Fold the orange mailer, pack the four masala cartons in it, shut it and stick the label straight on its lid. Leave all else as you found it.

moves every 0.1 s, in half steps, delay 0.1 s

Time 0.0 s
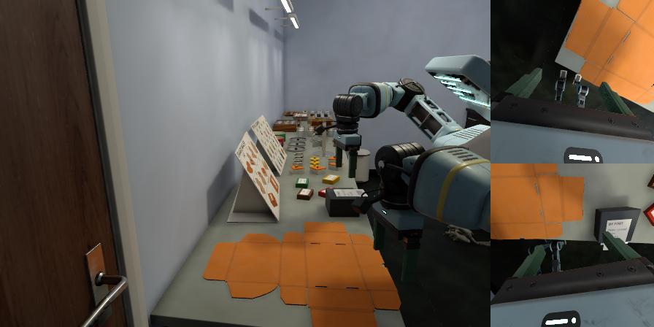C515 R580585523499600500492500600110e645529565 L572600407500600499492501600110e606556339

hold
R500496500 L500496500
R500484500e504484499 L500484500e494510502
R502468499e505466497 L500468500e493510504
R502456499501500502500e505456497 L500454500501500502500e496498507
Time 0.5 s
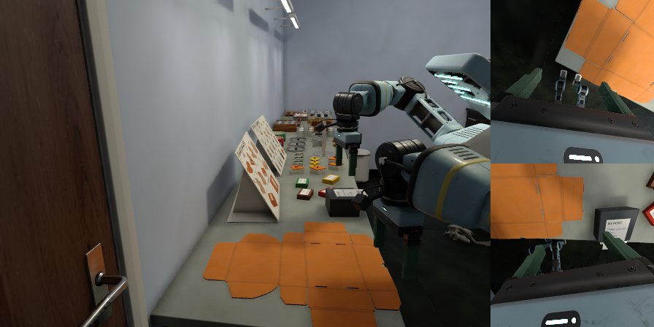C515 R580583523499600500492500600110e645527565 L572597407500600499492501600110e606557339

R500446500e507452496 L500446500e498488509
R500446500e505450495 L500446500e499480511
R500450500e505450495 L500452500e503474510
R500456500e505452497 L500456500e504472507
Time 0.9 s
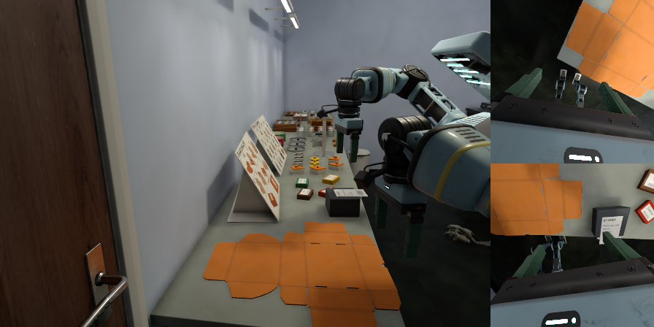C515 R580571523498600500492500600110e646517564 L572586407499600499492500600110e605554341

R500458500e505452497 L500458500e504472507
R500458500e505450497 L500458500e506470507
R500458500e507450496 L501456502501500502500e508468508
R500458500501500502500e507450496 L500458500e508470508
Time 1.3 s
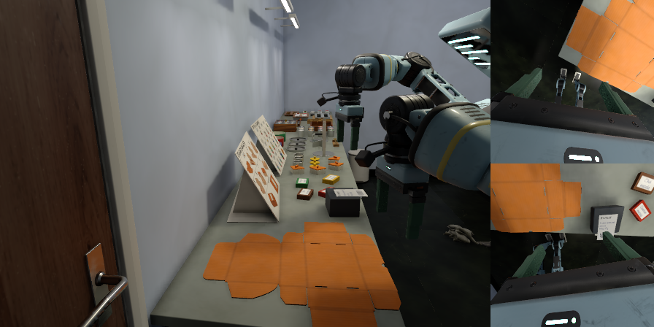C515 R580562523498600500492500600110e647507563 L572576407499600500492500600110e606548343

R500460500e505450495 L502460499e509470510
R500460500500500500500e504448493 L500462500e511472511
R500472500499500498500e500452492 L500472500499500498500e512478513
R498486501499500498500e496462493 Le512490513
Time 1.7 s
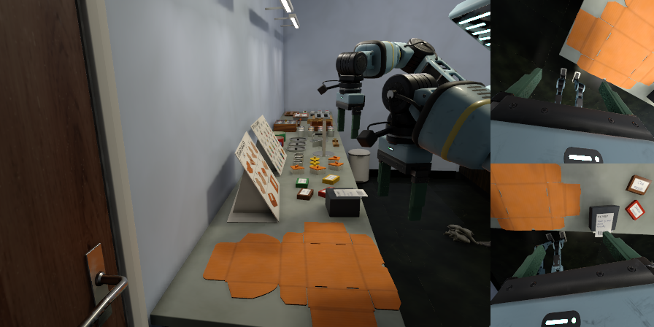C515 R580553523498600500492500600110e648496562 L572567407498600500492500600110e608541345

R496502501499500498500 L498504501499500498500e507510511
R498504501499500498500
R500502500
hold
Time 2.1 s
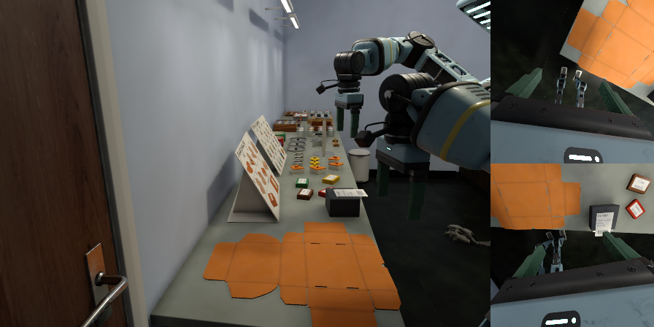C515 R580553523500600500492500600110e647491561 L572568407500600499491501600110e610542347

L502494499500500500500
B501499498
B510496488
B524491472
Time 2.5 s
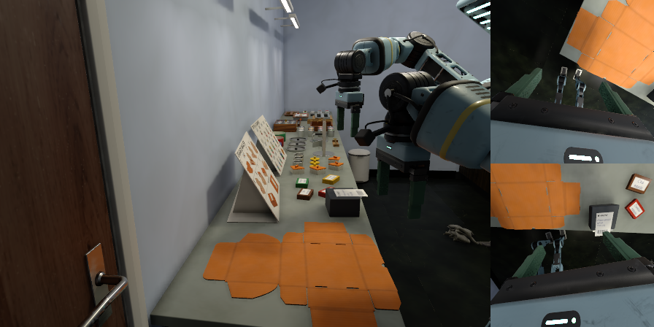C515 R580553523499600500493500600110e647491561 L572567408500600499492501600110e609542347

B538485456
B546481447
B546481447
B539484455
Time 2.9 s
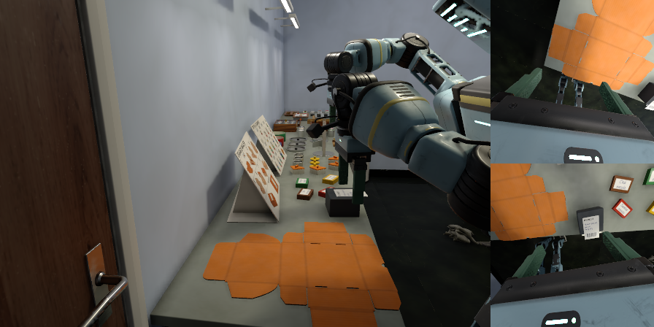C515 R575553544499600500506500600110e647491570 L551568430500600499505501600110e585542362

B526490469
hold
hold
hold
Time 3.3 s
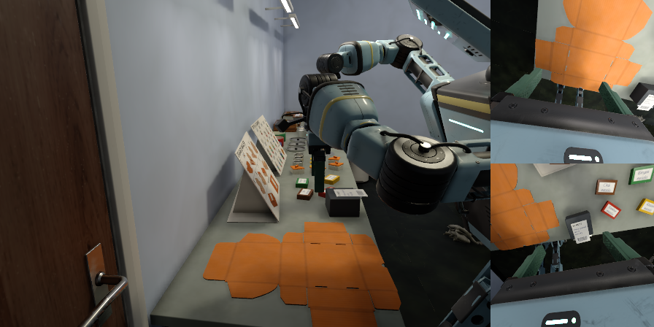C515 R573553556499600500514501599110e648491578 L541568444500600499513501599110e565542377

hold
hold
hold
L500500500
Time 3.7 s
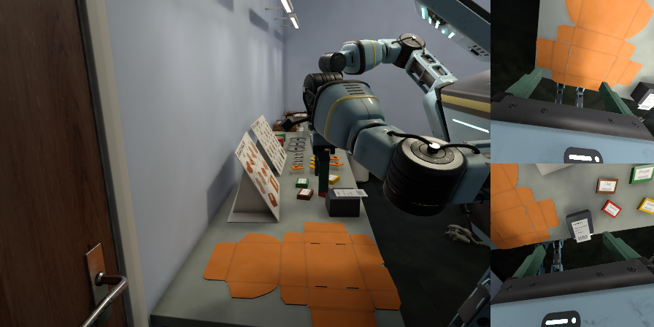C515 R574553555499600500513500599110e648491578 L542567443500600499512501599110e567542376

hold
hold
hold
E499498
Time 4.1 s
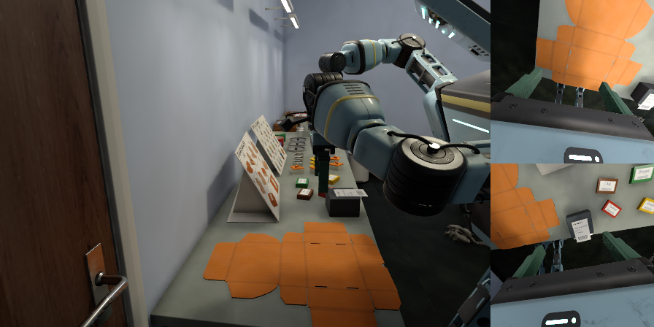C515 R574553555499600500513500599110e648491578 L543567443500600499513501599110e566542377

E495487
E490475
E489471
hold
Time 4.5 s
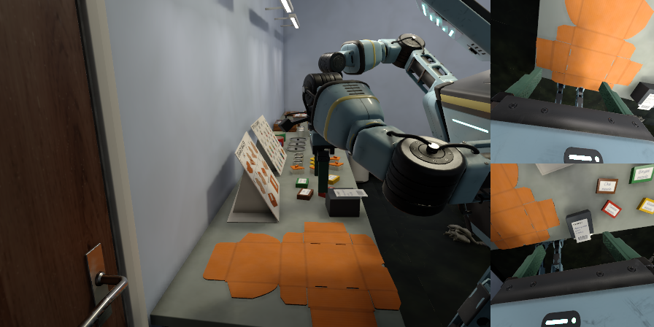C515 R574553555499600500513500599110e648491578 L542567443500600499513501599110e566542377

hold
hold
hold
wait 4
R502500503500502500500
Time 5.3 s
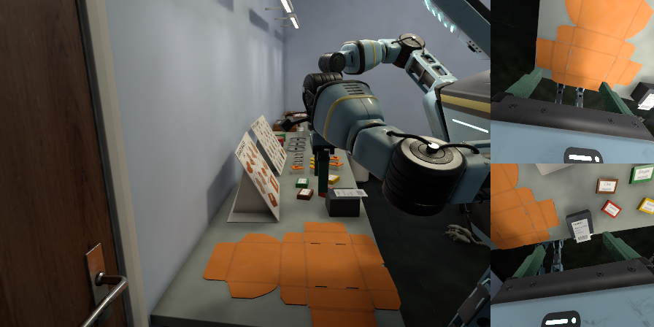C515 R574553555499600500513500599110e648491578 L542567443500600499513501599110e566542377

R505502509500504500500
R510504517500506500500
R513506527501508502500
R516508532499512503500e527508512
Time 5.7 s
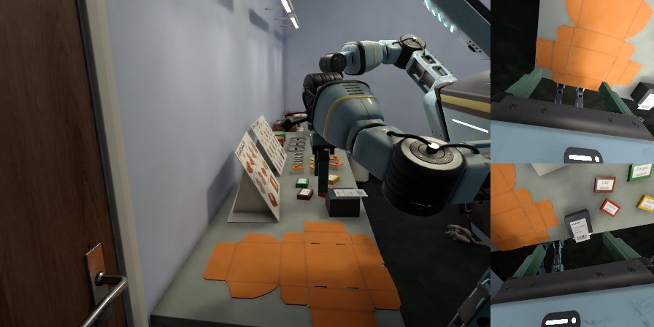C515 R576553558499600500517500599110e649491579 L542567443500600499513501599110e566542377

R522512536498516501500
R527514540498518501500
R529520543498518501500e538526522
R532526544496520500500e542528522
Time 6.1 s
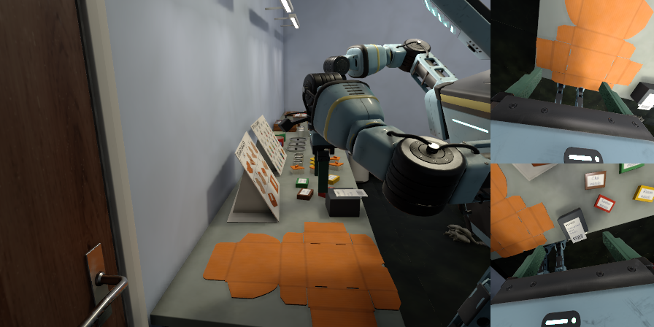C515 R581556566497600499528502596110e656495582 L542567443500600499513501599110e566542377

R535532542494520501500e543536524
R537540537494520501500e543542524
R537546529493520499500
R535554522490520499500
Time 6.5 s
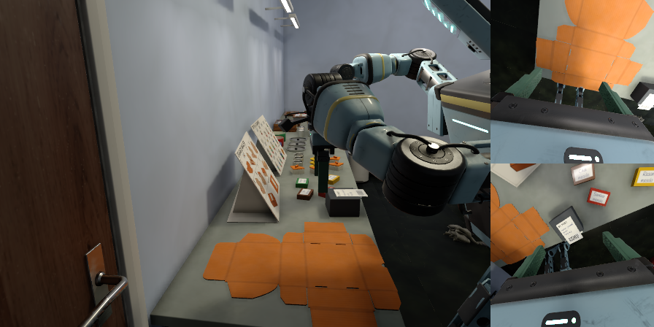C515 R588564574496600495543506590110e665502587 L542567443500600499513501599110e566542377

R532560512489518497500
R528566500489516497500e526568522
R521568488487514498500e519576521
R513570474485510497500e508580518
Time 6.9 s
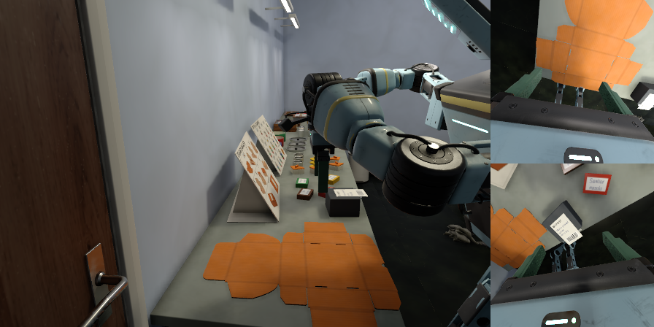C515 R595577576496599487554513583110e673515592 L542567443500600499513501599110e566542377

R508570461486506496500e499578514
R500570447486502496500e488578511
R493564435487498498500e476578507
R489562424489496497500
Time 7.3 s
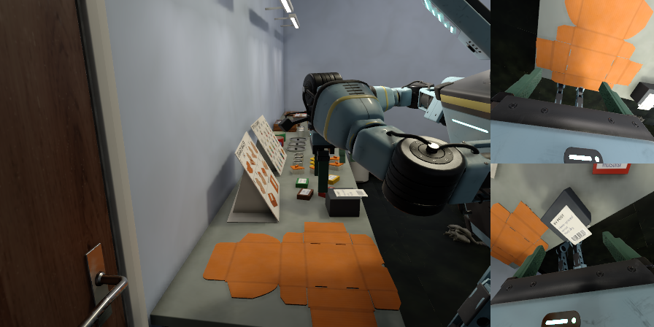C515 R596592567498597476558521579110e673532596 L542567443500600499513501599110e566542377

R483550418492492498500e454566501
R485548412492488498500
R480538403493484499500e439554493
R483530404497484499500e434548489
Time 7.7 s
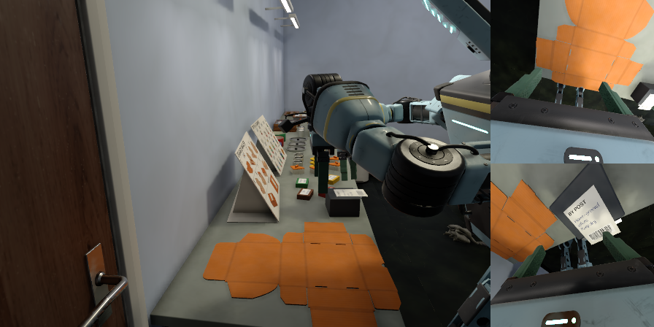C515 R592603548501595470552525581110e664548596 L542567443500600499513501599110e566542377

R483522409501482502500e432538486
R487518408502480503500e427528481
R489512415504480502500e427516481
R493510423506480503500e428508479
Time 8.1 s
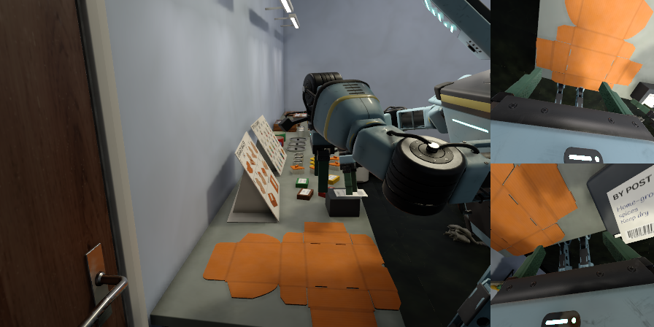C515 R589608528505596471540525588110e649556593 L542567443500600499513501599110e566541377

R496506431507480505500e432500477
R500506438510480506500e436494476
R500504447510482506500e438488475
R501502453510484506500e443484477
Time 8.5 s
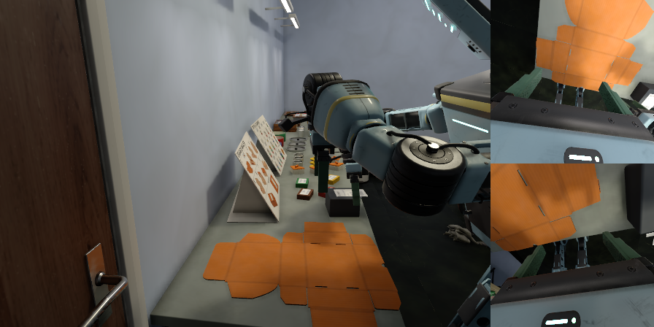C515 R588610514505597478526520595110e634557588 L542567443500600499513501599110e566542377

R502502462511484507500e450482476
R501500469511486507500e457480476
R502500476510488506500e462482478
R504502482509490504500e467482482
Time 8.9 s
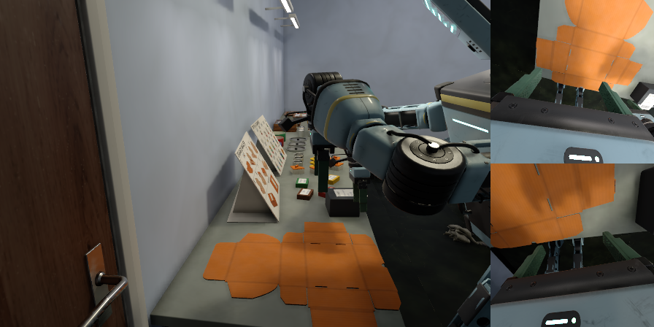C515 R588610506502599487514513598110e622553583 L542567443499600499513501599110e566541377

R502500487509490504500e472482483
R501500490507492505500e479484487
R501500493505496504500e485488490
R502502495503498501500
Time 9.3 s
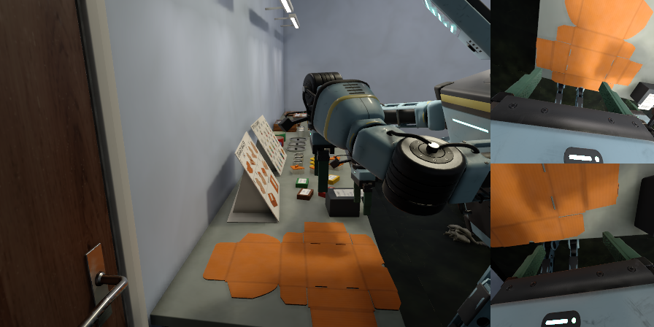C515 R589610503500600493508507599110e616549579 L542567443500600499513501599110e566541377

R499498498503498501500
hold
R500500500
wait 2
R500500500500500500490 L527534499500500504484e504498475
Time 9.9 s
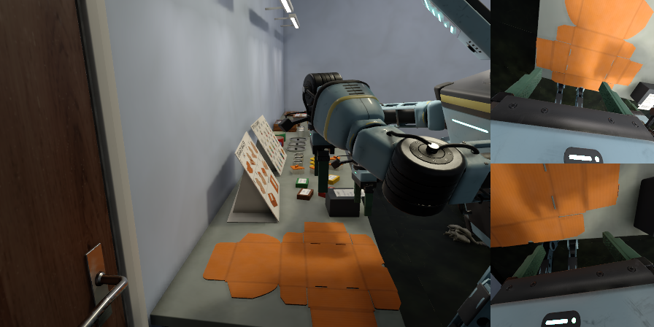C515 R589610503499600495507505600110e615548578 L542567443500600499513501599110e566542377

R500500500500500500480 L554566497502500508468e509492451
L566580495502500508500e510490448
R500500500500500500490 L564578496502500508472e509506463
L564582496502500508500e509530474
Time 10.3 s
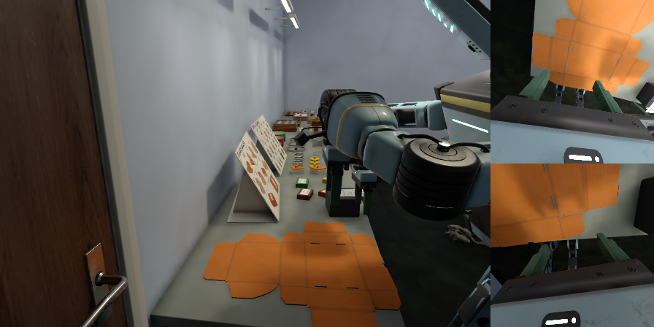C515 R589610503499600495507505600090e615548578 L551578443495600500513501599078e568540369

R500500500500500500490 L564580496502502508482e508540482
L564580496502502508500
R500500500500500500490 L564580496500500509481
R500500500 L565578498500500509500
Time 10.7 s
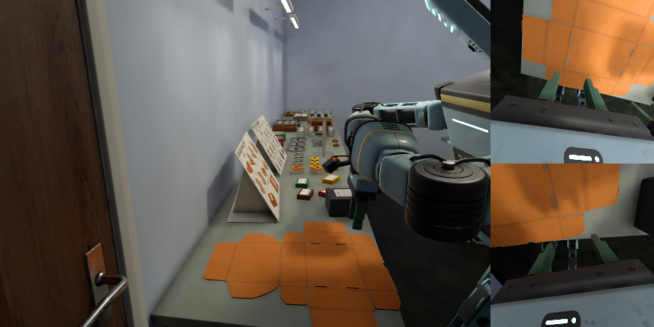C515 R589610503499600495507505600070e615548578 L565596442488599501514500599046e569548365

L561574498502500508500
L537544500
L513516499
hold
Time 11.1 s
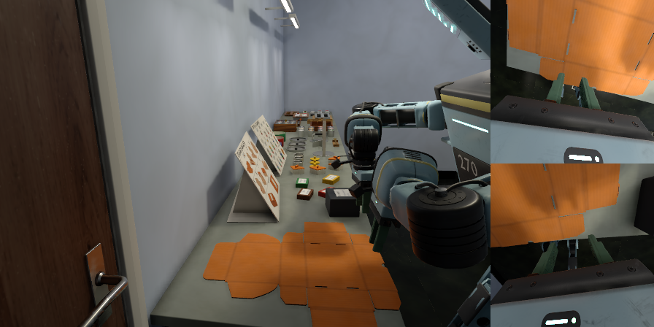C515 R589610503499600495507505600060e615548578 L577610441483598503513500599030e571557365

hold
R501532511 L505532513
R503562521 L512566525
R502576520 L510580522e505542525
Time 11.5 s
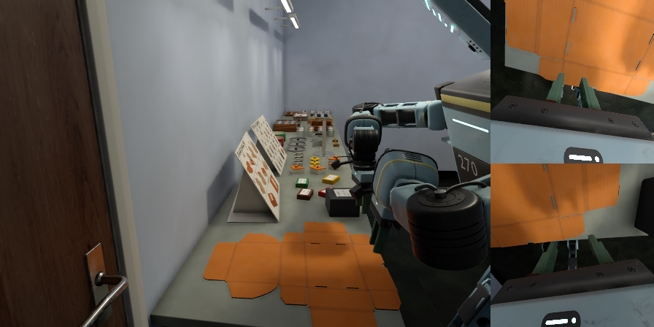C515 R589613503499600495507505600060e615550579 L577613442483598503513500599030e571559366

R500572509498500501500 L504576511e507534512
R501568502 L501572502
R502560499e499524494 L502566499
R501552497500498500500 L501558502
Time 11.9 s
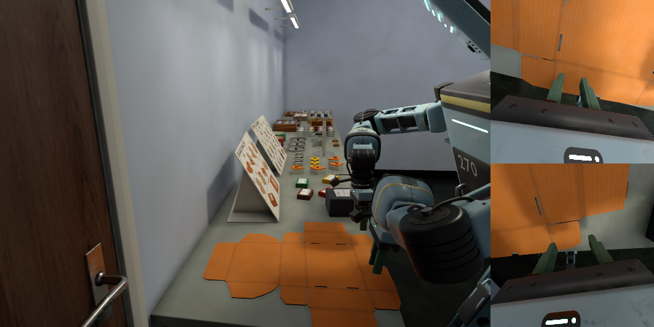C515 R589628506499600494507506600060e618557579 L579629445483599502513500599030e572568369

R499542498 L499546503
R499524498 L500526500
L500524500
hold
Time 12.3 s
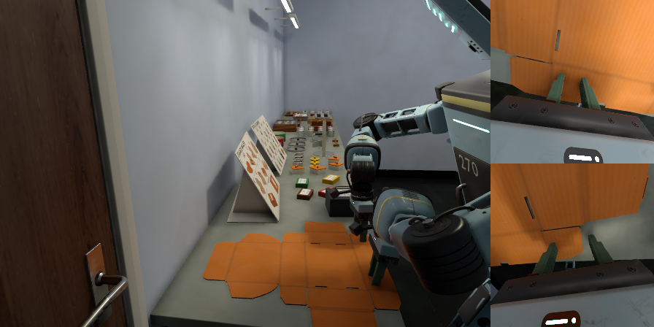C515 R589636506499600495506505600060e617560577 L579636445482598502514500599030e574571370

hold
R496506484
R492504470497500502500
R493500472497502515500
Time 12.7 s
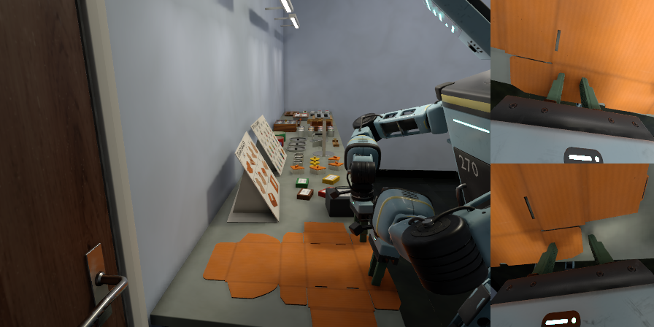C515 R589637505499600496506504600057e616561577 L579636445482598502514501599030e574571370

R494496485498504529500
R494490490486512524500
R491484489474518510500
R492480491465514504500
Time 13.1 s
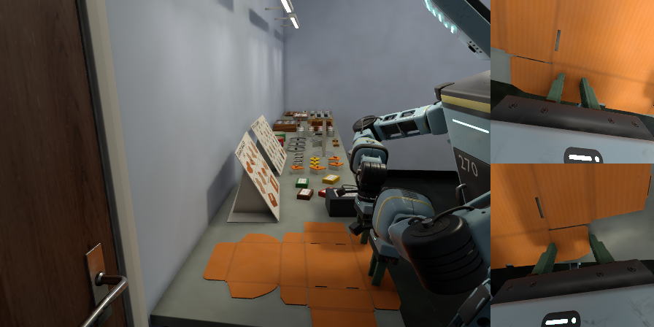C515 R588636503485599494510507599062e618563577 L579636445483598502514501599030e574572370

R494480490461506504500e557482539
R496482489459502505500
R496480489457500506507
R497482486459500505500
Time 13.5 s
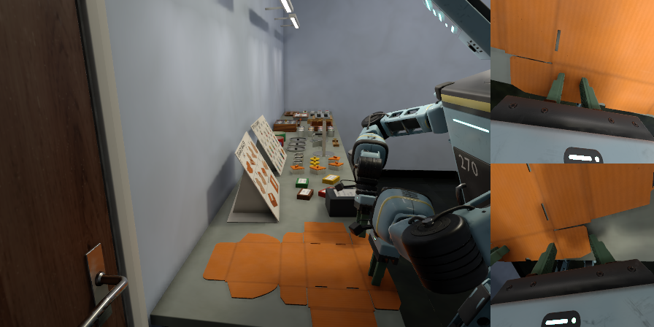C515 R588633503482594472516531594063e630560585 L579636445483598502514501599030e574571370

R496482484465500504500
R496478481485496502500
R496472477502492499500
R496470468508490493500
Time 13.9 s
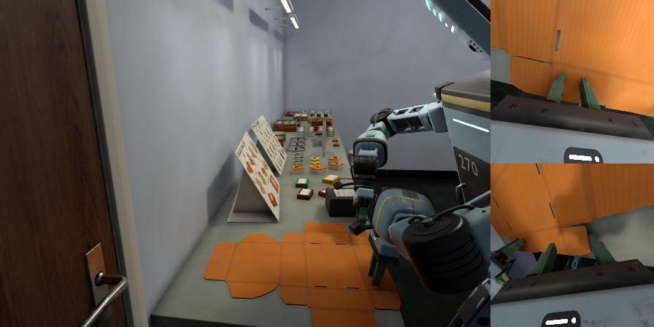C515 R588629503480587456514547587063e638558589 L579636445482598502514501599030e574571370

R494474464507492489500
R493480458507492484500
R491484452509492483510
R490492450510496490500e429500455
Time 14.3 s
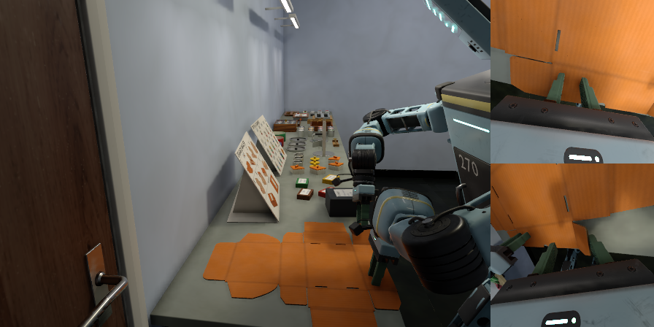C515 R587624496490591460512541590060e627557585 L579636445482598502514500599030e574571370

R491496448509498495493
R492504449505500497500
R492510449
R492520454
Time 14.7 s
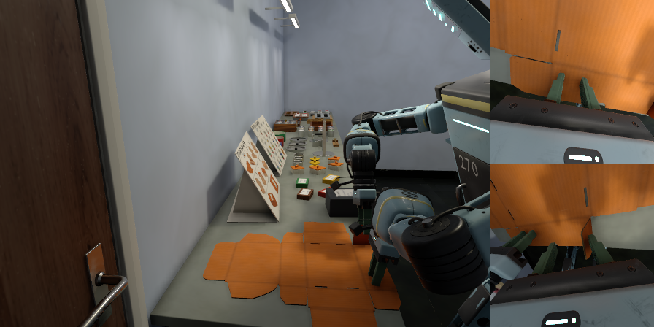C515 R586623485496594466512535593060e614558575 L579636445483598502514500599030e574571370

R493528460
R495532471
R495532480
R497530490
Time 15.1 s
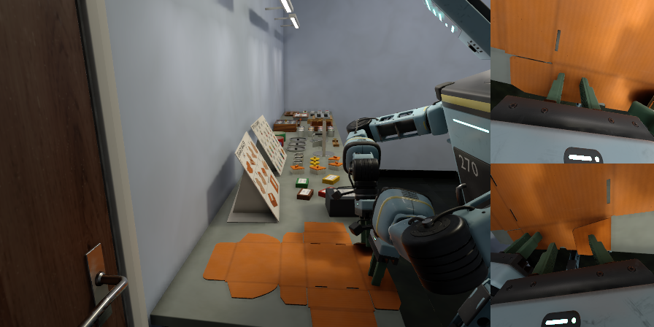C515 R584628476496594466513534593060e608564568 L579636445483598502514500599030e574571370

R498520497
R499488507e499486507
R501462518502500499500e502468515 L500520500
R501450534509500500500 L500502500
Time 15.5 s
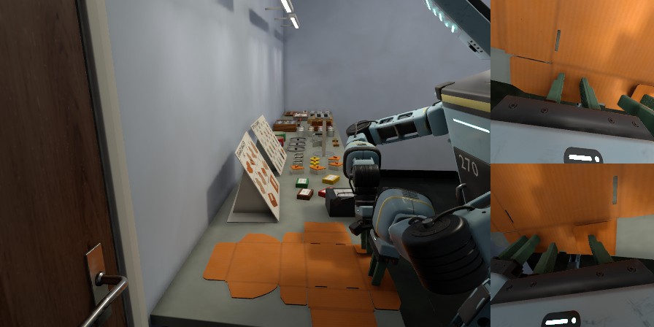C515 R584631475496594466513534593060e607565567 L579636445482598502514500599030e574571370

R503450551518500499500 L500482500
R508454562521500497500 L500478500
R503456570523500496500 L493486499
R467474567517498497500 L459498505e494486501
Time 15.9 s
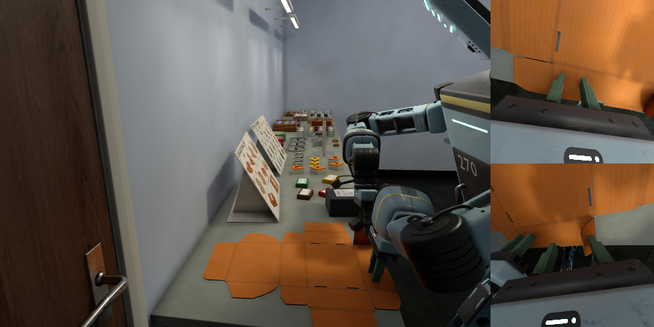C515 R585620485496597476513524596060e609556572 L579634445483598502514500599030e573570369

R427494562511496499500 L422502512e491480505
R410508556 L407502514e492482509
R409512551504498500500 L407502514e493486513
R414518546506496499500 L412502511e493490516
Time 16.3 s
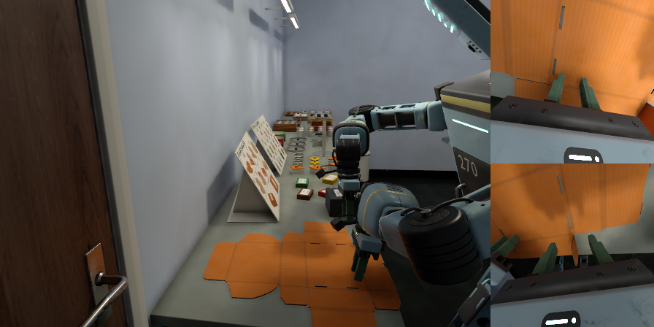C515 R573617499498599485512515598060e610551574 L565633447483599502514500599030e572567370

R417522540506496499500 L416500511e493490520
R421528535504498500500 L421502510e492492523
R425532531505498502500 L424502511e494494526
R430538526505496502500 L428504511e495496528
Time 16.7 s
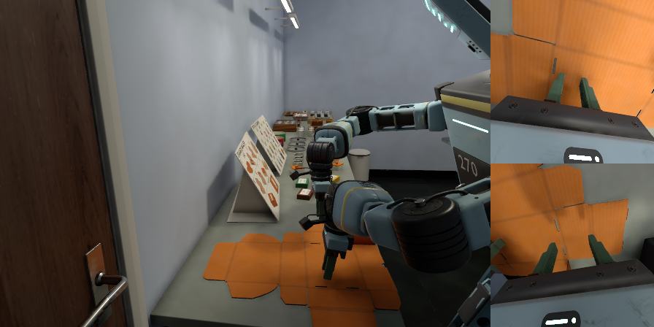C515 R555621508499599489510511599060e606551570 L547633450483599502514500599030e570564374

R433540520505496502500 L430500510
R441548513506498499500 L434504510
R448548509505498502500 L438506508
R467546503504498502500 L464520505
